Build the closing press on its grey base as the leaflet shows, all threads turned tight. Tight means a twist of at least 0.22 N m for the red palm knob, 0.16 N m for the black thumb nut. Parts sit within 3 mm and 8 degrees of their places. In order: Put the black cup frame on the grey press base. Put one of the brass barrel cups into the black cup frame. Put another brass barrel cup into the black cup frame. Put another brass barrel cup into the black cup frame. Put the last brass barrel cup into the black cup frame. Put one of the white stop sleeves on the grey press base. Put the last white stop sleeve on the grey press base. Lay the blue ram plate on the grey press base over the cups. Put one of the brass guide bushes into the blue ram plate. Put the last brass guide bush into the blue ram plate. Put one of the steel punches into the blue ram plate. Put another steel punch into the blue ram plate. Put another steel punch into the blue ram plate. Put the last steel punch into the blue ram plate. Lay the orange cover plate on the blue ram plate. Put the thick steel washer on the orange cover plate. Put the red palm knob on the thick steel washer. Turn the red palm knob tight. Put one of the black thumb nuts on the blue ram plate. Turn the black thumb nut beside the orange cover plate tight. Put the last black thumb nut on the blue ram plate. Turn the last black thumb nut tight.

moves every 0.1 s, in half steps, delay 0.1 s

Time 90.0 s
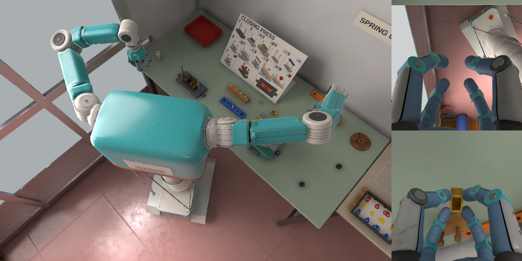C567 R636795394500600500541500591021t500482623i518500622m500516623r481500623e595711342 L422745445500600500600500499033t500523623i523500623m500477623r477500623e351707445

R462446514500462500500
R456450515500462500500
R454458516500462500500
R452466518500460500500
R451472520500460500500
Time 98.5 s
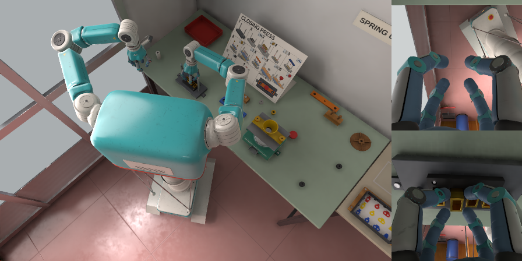C567 R475806463487598486505487401028t500480622i522500623m500521623r478500623e533743419 L422745445500600500600500499033t500523623i523500623m500477623r477500623e351707445

R500492500t500497501m500502500
R502470502t500499500
R505450505
R505460503
Ri500500501
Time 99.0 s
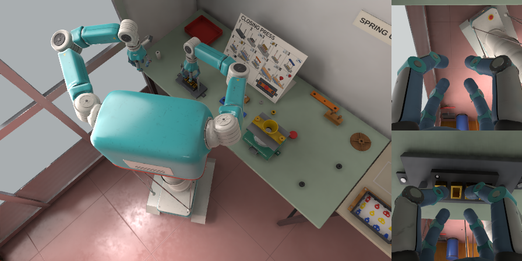C567 R476799464486598486505487401032t500477623i523500623m500523623r477500623e534740420 L422745445500600500600500499033t500523623i523500623m500477623r477500623e351707445

R500496498
Rr499500500
R500490498 L499500504t500503500i503500500m500498500r497500500
R504456499502500498500 L489520532500498500500
R508418501505500495500 L480542564500496500500m500498500
R502402488512500488500 L477554581502494500500r499500500
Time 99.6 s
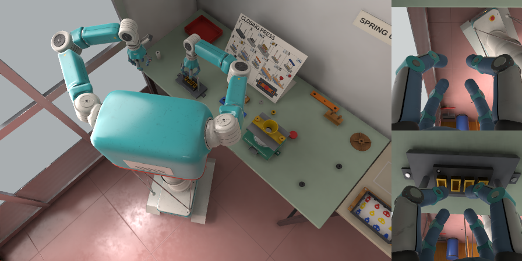C567 R477793464488598487504488401032t500477623i523500623m500523623r477500623e535738421 L420749450500600500600500500036t500525623i525500623m500475623r475500623e350708445

R499404470519500481500e519436505 L477554581502494500500
R511414456517500483500e528440499 L476552579
R526422447511500490500 L477554581500496500500
R543432442505500495500 L477554581500494500500
R553438439 L477554581
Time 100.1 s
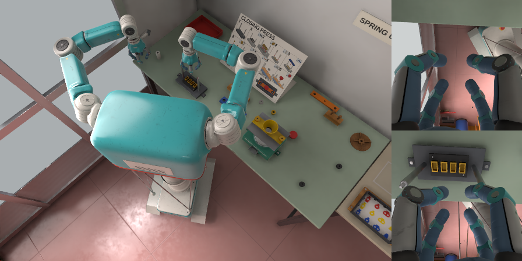C567 R481770455499600500504500400032t500477623i523500623m500523623r477500623e543723420 L414764473500600499600500505038t500526623i526500623m500475623r474500623e347717445

R556440436 L477552581502496500500
R556440436 L477552581502496502500
R559440438e564464459 L477554581502494502500
R557440438e559444454 L477554581502494500500
R556440436e556442448 L477552581502496500500
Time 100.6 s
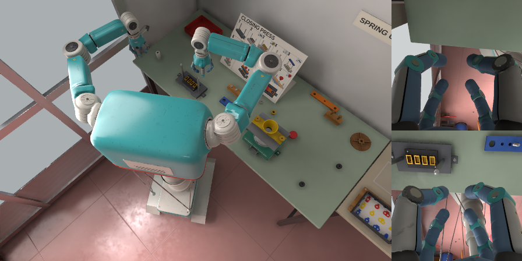C567 R497754438500600501503501400032t500477623i523500623m500523623r477500623e560714411 L408779495500600499600500510038t500526623i526500623m500474623r474500623e353724447

R553444441e548458449 L478550575502496500500
R533462464 L487528547
R512486486
L496496501
R498498498 L498496498
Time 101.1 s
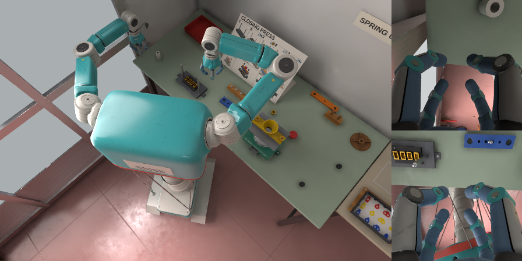C567 R506745429500600500503500400032t500477623i523500623m500523623r477500623e571705401 L404788508500600500599500512038t500526623i526500623m500474623r474500623e362729449

hold
hold
B500500495
B500500481
B499500464
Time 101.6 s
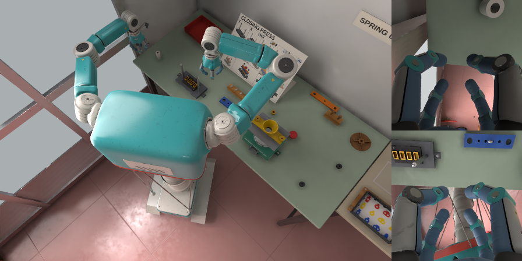C567 R506745428500600500503500400032t500477623i523500623m500523623r477500623e571705401 L405788508500600500599500511038t500526623i526500623m500474623r474500623e362729449

R503498495 L504496497 B498499454
B499497457
R500498500 B500495468
hold
R496496501 L496498499
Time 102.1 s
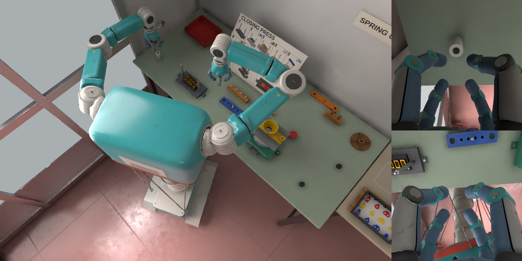C567 R515745420500600500489500401032t500477623i523500623m500523623r477500623e575705384 L426788513500600500600500498038t500526623i526500623m500474623r474500623e375729460

hold
hold
hold
hold
hold
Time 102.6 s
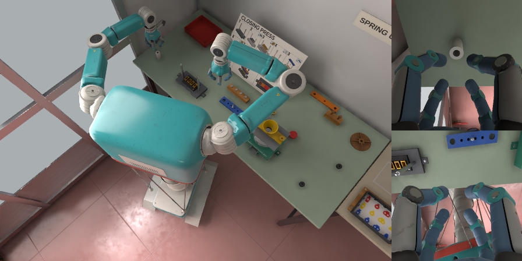C567 R515745420500600500489500401032t500477623i523500623m500523623r477500623e575705384 L426788513500600500600500498038t500526623i526500623m500474623r474500623e375729461

L497536497500498500500 B500500500
L497570497
L497558499
L499516496
hold
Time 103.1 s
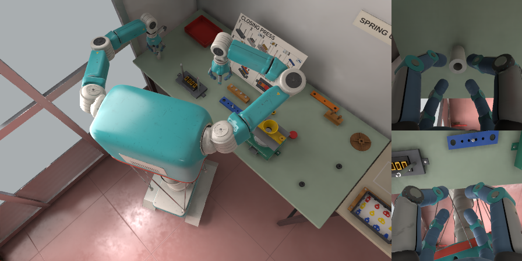C567 R515745421500600500489500401032t500477623i523500623m500523623r477500623e576705384 L425799513500600500600500499038t500526623i526500623m500474623r474500623e376734461

hold
L499516498
L499530496
L500524494
hold
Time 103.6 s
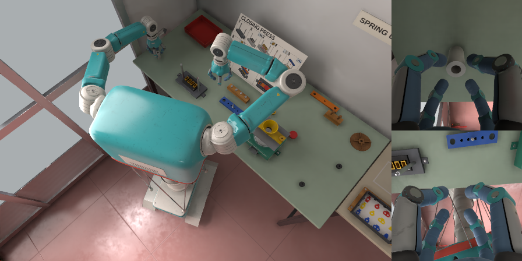C567 R515745420500600500489500401032t500477623i523500623m500523623r477500623e575705384 L425803512500600500600500499038t500526623i526500623m500474623r474500623e376736460

hold
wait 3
L500494500
hold
hold
hold
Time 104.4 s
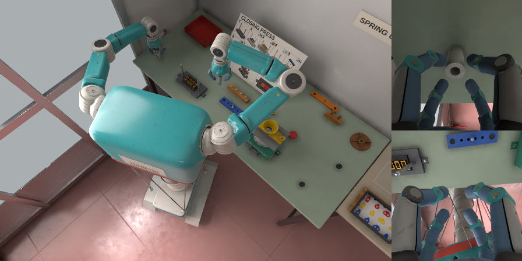C567 R515745420500600500489500401032t500477623i523500623m500523623r477500623e575705384 L425803512500600500600500499038t500526623i526500623m500474623r474500623e376737460

L499500503
L500500506t500497500i496500500m500505500r504500500
Lt500496501i495500500r505500500
L500498500m500505500r505500500
Lt500496500i495500500m500506500r505500500
Lt500494500i495500500m500506500r505500500
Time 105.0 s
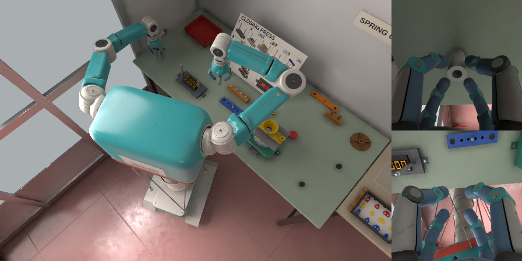C567 R515745420500600500489500401032t500477623i523500623m500523623r477500623e575705384 L425803513500600500600500499030t500522623i522500623m500479623r478500623e378737460

Lt500494500i495500500m500506500r505500500
Lt500495500i495500500m500506500r505500500
Lt500498499i499500499m500502499r502500499
Lt500495497i494500497m500507496r506500497
Lt500492495i489500494m500512493r511500494
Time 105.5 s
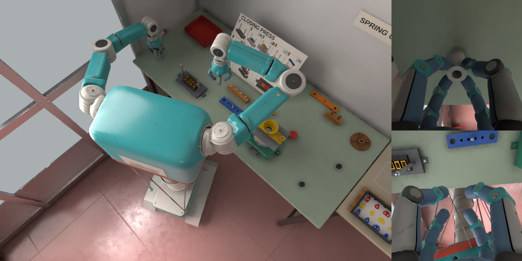C567 R515745420500600500489500401032t500477623i523500623m500523623r477500623e575705384 L425803513500600500600500499022t500518624i518500624m500483624r482500624e378737460

L500496500t500492496i489500495m500512494
L500486500i490500496r510500496
L499474498m500511495r509500496
L499458498
L499448498
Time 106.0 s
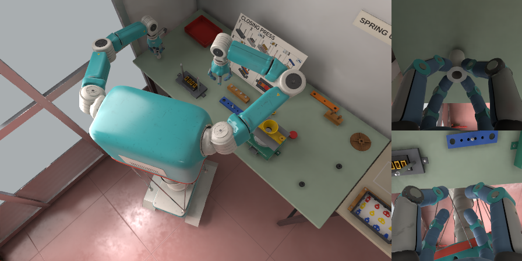C567 R515745420500600500489500401032t500477623i523500623m500523623r477500623e575705384 L425801513500600500600500499020t500517623i517500623m500484623r483500623e377736460

L500460500
L499484498
hold
hold
hold
L517460480
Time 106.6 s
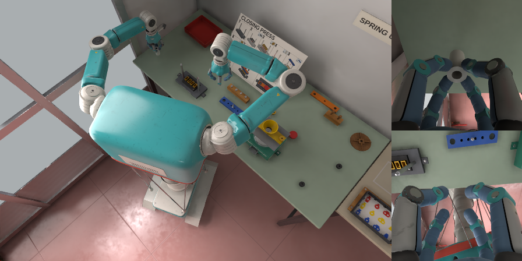C567 R515745420500600500489500401032t500477623i523500623m500523623r477500623e575705384 L425794513500600500600500499020t500517623i517500623m500484623r483500623e376732460

L535424459
L548412447
L553424443
L562440436
L568454428
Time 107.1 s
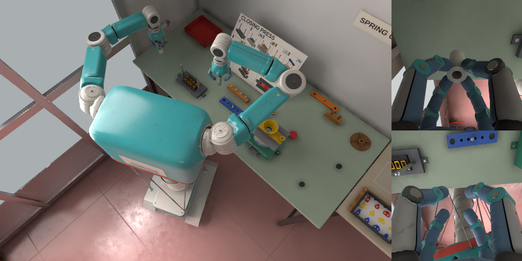C567 R515745420500600500489500401032t500477623i523500623m500523623r477500623e575705384 L435779504500600500600500499020t500517623i517500623m500484623r483500623e375725461

L570462423
L572464423
L572466423
L572468423
L574466422
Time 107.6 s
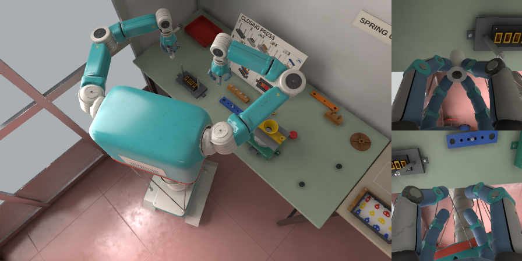C567 R515745420500600500489500401032t500477623i523500623m500523623r477500623e575705384 L454769484500600500600500498020t500517623i517500623m500484623r483500623e385721462

L572466423
L572466423
L572466423
L573466425
L571470425
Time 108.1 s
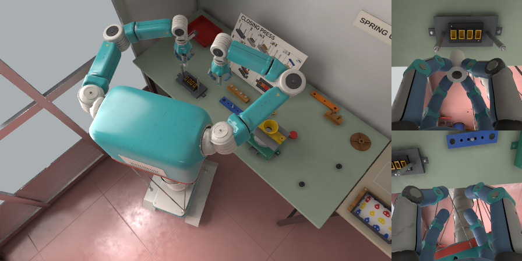C567 R515745420500600500489500401032t500477623i523500623m500523623r477500623e575705384 L474760463500600500600500498020t500517623i517500623m500484623r483500623e402716460

L558490438
L542514455
L522538476
L506548492
L497534499
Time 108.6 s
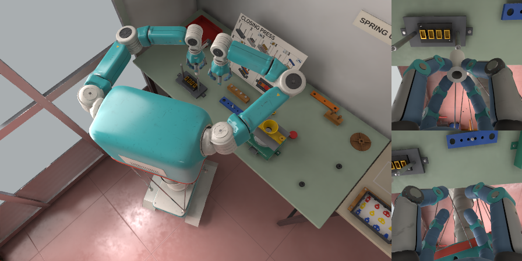C567 R515745420500600500489500401032t500477623i523500623m500523623r477500623e575705384 L487761450500600500600500499020t500517623i517500623m500484623r483500623e416716455

L497510499
hold
hold
L499504498
L501510496
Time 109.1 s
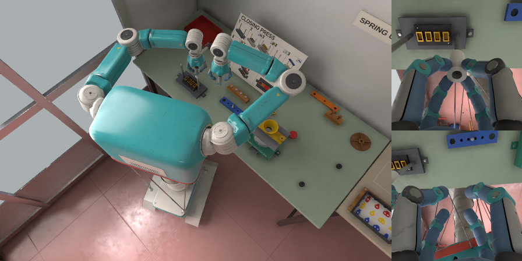C567 R515745420500600500489500401032t500477623i523500623m500523623r477500623e575705384 L487766450500600500600500499020t500517623i517500623m500484623r483500623e415719455

L501512496
L501512496
L499508498
hold
hold
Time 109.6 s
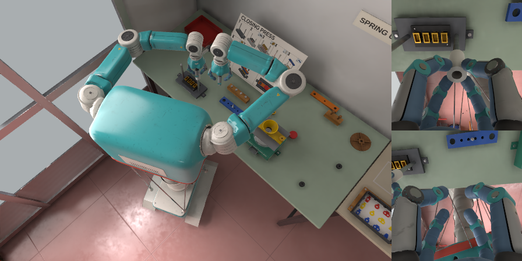C567 R515745420500600500489500401032t500477623i523500623m500523623r477500623e575705384 L487769449500600500600500498020t500517623i517500623m500484623r483500623e415721455

hold
L498502501502500499500
L498526501
L499552498
L501562497
L499564498
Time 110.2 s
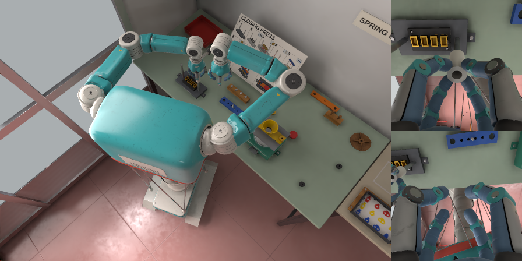C567 R515745420500600500489500401032t500477623i523500623m500523623r477500623e575705384 L487779450500600501600500498020t500517623i517500623m500484623r483500623e415726455

L499562498
L499562498
L499564498
L499558498e501542491
L499534498
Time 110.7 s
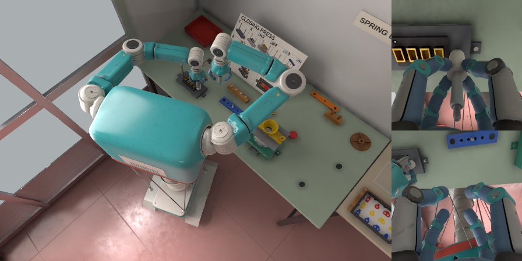C567 R515745420500600500489500401032t500477623i523500623m500523623r477500623e575705384 L487795450500600501600500499020t500517623i517500623m500484623r483500623e415733453

L499510498
hold
hold
Lt500495498i492500497m500508497r507500497
Lt500498499i497500499m500503499r502500499
Lt500501500i501500500m500499500r499500500
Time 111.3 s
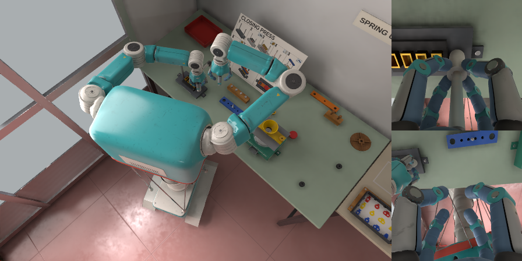C567 R515745420500600500489500401032t500477623i523500623m500523623r477500623e575705384 L487798450500600501600500499020t500517623i517500623m500484623r483500623e415737453

Lt500502500i502500500m500498500r498500500
Lt500503500i503500500m500497500r497500500
Lt500504500i504500500m500496500r496500500
Lt500505500i505500500m500494500r495500500
Lr495500500
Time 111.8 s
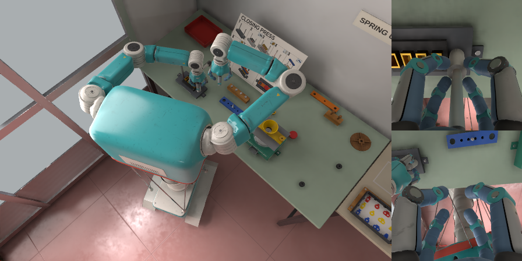C567 R515745420500600500489500401032t500477623i523500623m500523623r477500623e575705384 L487798450500600501600500499028t500522623i521500623m500480624r479500623e415737453

Li503500500
hold
L499494498
L499470498
L499450498
L499460498
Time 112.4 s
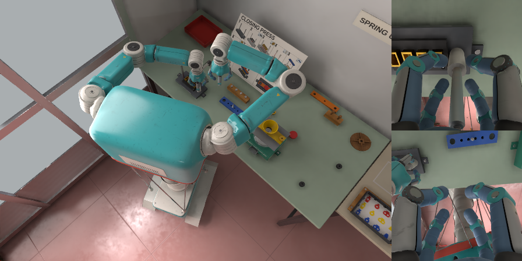C567 R515745420500600500489500401032t500477623i523500623m500523623r477500623e575705384 L487796450500600501600500499035t500524623i524500623m500476624r475500623e415736453

hold
L499496498
hold
L499490498
L499450498
L496412501t500501500i501500500m500499500r499500500
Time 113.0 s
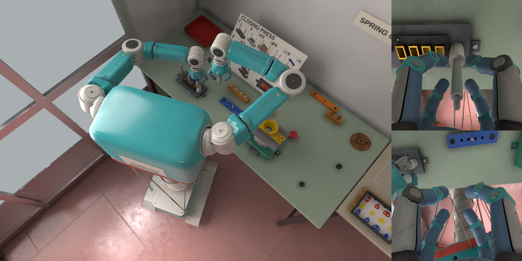C567 R515745420500600500489500401032t500477623i523500623m500523623r477500623e575705384 L487791449500600501600500498035t500524623i524500623m500476624r475500623e415733454

L475406508
L450422514
L425440522
L410454526
L400460529
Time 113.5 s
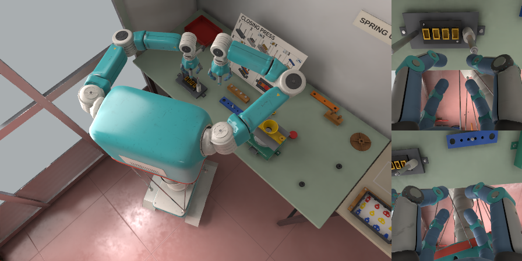C567 R515745420500600500489500401032t500477623i523500623m500523623r477500623e575705384 L478771453500600501600500498037t500525623i525500623m500475624r474500623e406722459

L400460529
L400460528
L400460528
L400460529
L400460529
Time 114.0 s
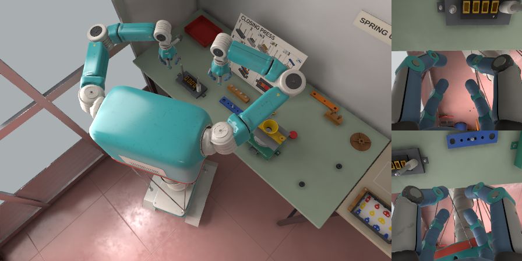C567 R515745420500600500489500401032t500477623i523500623m500523623r477500623e575705384 L451760461501600501600499498037t500525623i525500623m500475624r474500623e379717462

L402460529498502501500
L402460529
L400460529
L408462527
L442474516
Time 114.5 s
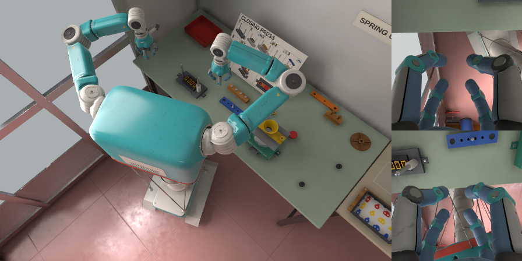C567 R515745420500600500489500401032t500477623i523500623m500523623r477500623e575705384 L424750469501600500600499497037t500525623i525500623m500475624r474500623e354712456

hold
L500498500
hold
hold
hold
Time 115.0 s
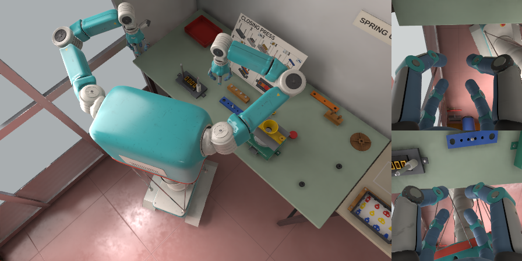C567 R515745420500600500489500401032t500477623i523500623m500523623r477500623e575705384 L417747471500600500600500497037t500525623i525500623m500475624r474500623e348710453

B500500499
B500500494
B500500487
B499500478
B499499471
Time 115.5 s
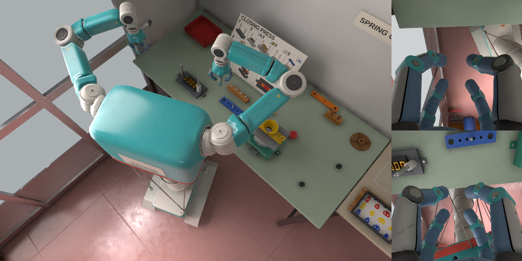C567 R516745419500600500487500401032t500477623i523500623m500523623r477500623e576705382 L419747472500600500600500495037t500525623i525500623m500475624r474500623e349710454

B499498465
R502498499 B499497460
L503498501 B499496454
B499495449
B498493444
